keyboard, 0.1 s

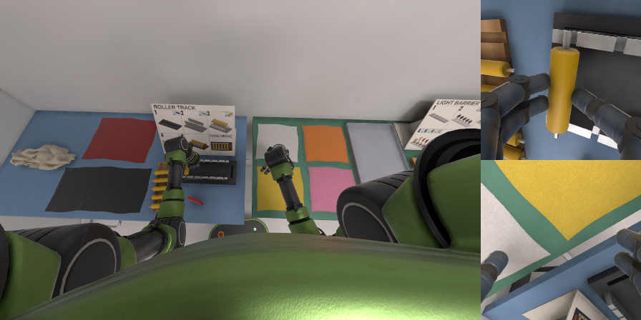R 151 837 362, -11 99 9, -55 1 -84, 99, tips 0 -59 145, 12 58 147, -12 57 146. L -283 889 358, -38 93 2, 93 38 -3, 18, tips 0 17 144, 12 -17 146, -12 -17 147. Base. Head -9 66. Camera 1764, 0 91 41, 100 0 0

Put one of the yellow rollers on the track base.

L> f2 w1 x15
